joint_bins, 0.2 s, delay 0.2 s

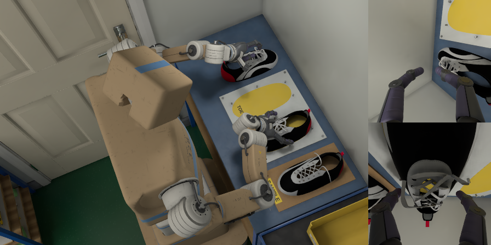R joints 46 1 -79 79 -19 -78 7, 474 -1 49, 67 1 -74, 0 100 1, 115, tips 0 -66 146, 0 65 147. L joints 17 26 -22 122 -19 -87 55, 492 282 176, 74 14 -65, -65 -8 -76, 24, tips 0 20 146, 0 -20 146. Torso joints 549. Base. Camera 51 -580 1660, 5 43 -90, 92 -37 -12

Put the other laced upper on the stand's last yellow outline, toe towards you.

127 128 129 132 127 123 128 232 128 128 128 128 128 128 128 128 128 128 128 128 128 49 128 128 128 128 128 128 128 128 128 128
